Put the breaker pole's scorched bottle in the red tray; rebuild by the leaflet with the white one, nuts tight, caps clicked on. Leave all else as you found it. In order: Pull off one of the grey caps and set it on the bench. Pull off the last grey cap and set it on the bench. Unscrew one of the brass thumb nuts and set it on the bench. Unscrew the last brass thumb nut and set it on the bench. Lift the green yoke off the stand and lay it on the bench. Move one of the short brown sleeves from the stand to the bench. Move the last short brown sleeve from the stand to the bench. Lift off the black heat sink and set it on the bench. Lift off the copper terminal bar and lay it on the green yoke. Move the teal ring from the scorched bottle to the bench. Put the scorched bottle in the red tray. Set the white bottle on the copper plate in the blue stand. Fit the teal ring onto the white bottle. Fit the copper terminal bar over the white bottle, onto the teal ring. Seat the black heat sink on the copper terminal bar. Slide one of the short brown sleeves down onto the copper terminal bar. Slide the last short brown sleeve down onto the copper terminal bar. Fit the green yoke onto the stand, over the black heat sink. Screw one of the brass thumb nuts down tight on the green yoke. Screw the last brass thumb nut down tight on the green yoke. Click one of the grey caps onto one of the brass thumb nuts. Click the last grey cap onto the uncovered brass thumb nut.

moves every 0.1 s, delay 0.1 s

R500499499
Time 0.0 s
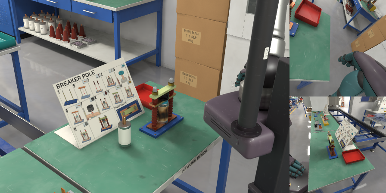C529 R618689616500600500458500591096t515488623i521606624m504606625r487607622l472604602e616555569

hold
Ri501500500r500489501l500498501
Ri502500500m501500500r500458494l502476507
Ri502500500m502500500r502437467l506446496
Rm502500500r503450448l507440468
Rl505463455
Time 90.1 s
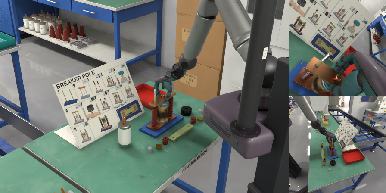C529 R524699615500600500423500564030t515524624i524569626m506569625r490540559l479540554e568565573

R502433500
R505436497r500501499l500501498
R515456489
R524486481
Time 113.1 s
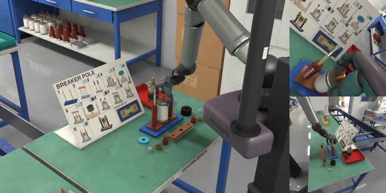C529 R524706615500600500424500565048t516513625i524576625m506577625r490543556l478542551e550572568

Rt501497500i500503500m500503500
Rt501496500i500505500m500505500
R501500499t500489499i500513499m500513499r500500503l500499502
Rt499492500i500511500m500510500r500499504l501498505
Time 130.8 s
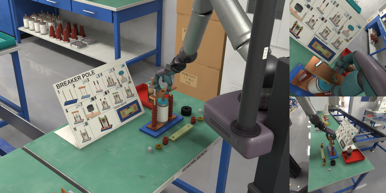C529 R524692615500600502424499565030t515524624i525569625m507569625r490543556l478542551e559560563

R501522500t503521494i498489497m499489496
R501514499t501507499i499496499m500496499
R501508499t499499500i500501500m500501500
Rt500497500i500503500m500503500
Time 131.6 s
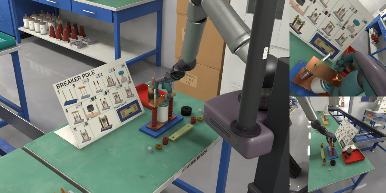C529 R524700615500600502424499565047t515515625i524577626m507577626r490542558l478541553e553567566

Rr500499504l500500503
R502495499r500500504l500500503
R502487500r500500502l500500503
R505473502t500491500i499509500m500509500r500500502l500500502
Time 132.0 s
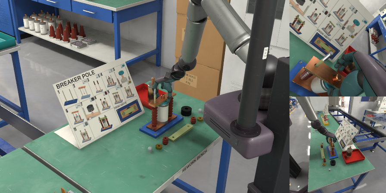C529 R524700615500600502424499565051t515514625i524580625m507580626r490541563l478540557e553567566

R510458507r500500502e534469492
R520456515r500500502l501500501e547469499
R533467527i500502500r500499501e551480511
R543491535r500499501e544498525
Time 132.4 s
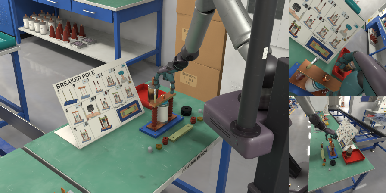C529 R527688618500600502424499565068t515506625i523588626m507588626r490541566l478540559e562559564

R546515538499500500500l500499501e531517535
R544535536e518531540
R542545534499499501500e512540542
R540551531
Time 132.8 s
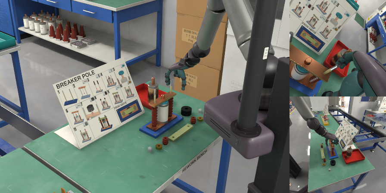C529 R541693630501600501424500565069t515505625i523589626m507589626r490540566l479539560e574561573

R537554529
R532557525500500500500
R526560520500500500500
R518556513
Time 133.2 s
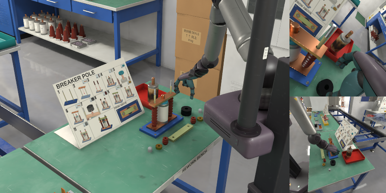C529 R553711639500600500424500565069t515505625i523589626m507589626r490540566l478539560e577577586

R511545507
R505530503
hold
hold
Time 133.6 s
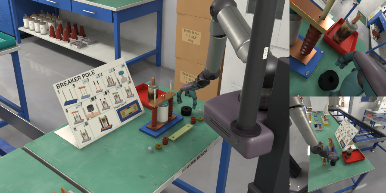C529 R556725642500600500424500564069t515505625i523589626m507589626r490540566l478539560e578591593

hold
hold
R500505499
R500511499
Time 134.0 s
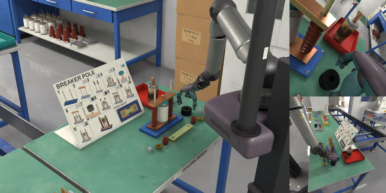C529 R556726642500600500424500565069t515505625i523589626m507589626r490540566l478539560e578593594

R500516499
R500517499t500504500i500496500m500495500
R500514498
R500509499t500504500i500496500m500495500
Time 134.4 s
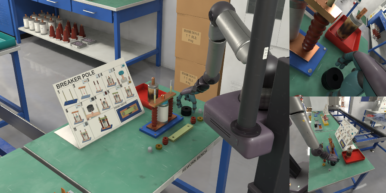C529 R556731642500600500424500565063t515508625i523586626m507585626r490540566l478539560e578598595

R500505499t500504500i500496500m500495500
Rt500504500i500496500m500495500
Rt500504500i500495500m500495500
Rt500504500i500495500m500494500
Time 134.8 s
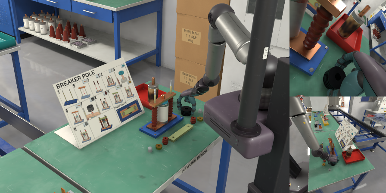C529 R556733642500600500424500565054t515511625i523581626m507580626r490540566l478539560e578599595

Rt500504500i500495500m500494500
Rt500499500i500495500m500499500
Ri500498500
Rt500509499i500497499m499495498r500500499l500500499
Rt501519498i500494499m499491498r500500497l501500497
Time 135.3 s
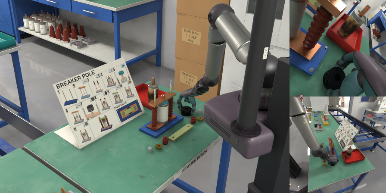C529 R556733642500600500424500565051t515511625i524576626m507577626r490540566l478539560e578599595

Rt501524496i499490498m499489497
R501495499m500489497r500500497l501501497
R501487499t501523496i499488498m500487497r500500497l501500497
R500472498r500500497l501500498
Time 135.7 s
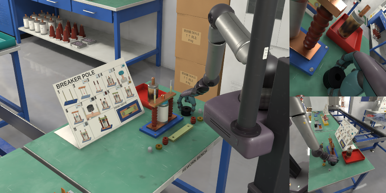C529 R556733642500600500424500565046t515515624i524576625m506576625r490540563l479539557e578599595

R499455496r500500497l500500498
R498442491
R497434486r500501497l500500498
R495433478
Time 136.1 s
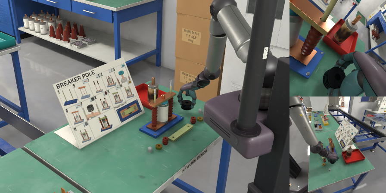C529 R556721641500600501424500565046t516514625i524576625m506575626r490540560l479540554e578588592

R492435470l500501498
R489441460
R487449452r499501499
R484458444
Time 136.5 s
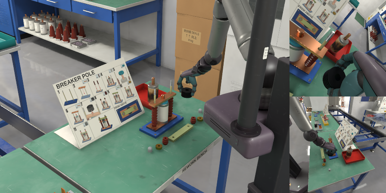C529 R553700633500600501424499565046t516514625i524576625m506575626r490541558l479540552e579568581

R482467439r500501499l500501499
R474477443e482472459
R462485453e475483466
R450493474r499502499e472495478
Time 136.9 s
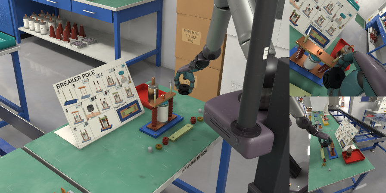C529 R547688615500600501424499565046t516514625i524576625m506575626r490542556l478541551e576555566

R445501498e475507495
R450505515e481514507
R461506520e489515513
R476504516e494511511
